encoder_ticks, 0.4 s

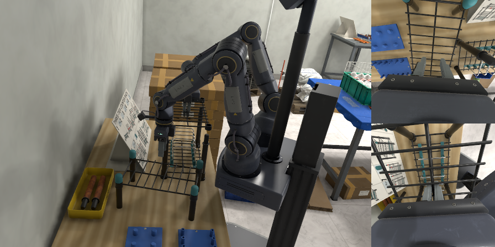R joints -29 35 4 100 -22 59 104, 415 -18 268, -1 0 -100, -85 -53 1, 6. L joints 3 9 -8 122 -25 48 26, 347 298 244, 0 0 -100, 35 -94 0, 36. Torso joints 531. Base. Camera -199 1197 910, 40 -80 -45, -87 -48 8
1723,2444,2092,3184,1793,2718,3233,6,2080,2150,1953,3430,1762,2598,2342,36,531,0,0,2048

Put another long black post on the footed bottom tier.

1715,2460,2085,3192,1789,2693,3258,0,2080,2150,1953,3431,1763,2597,2342,36,531,0,0,2048
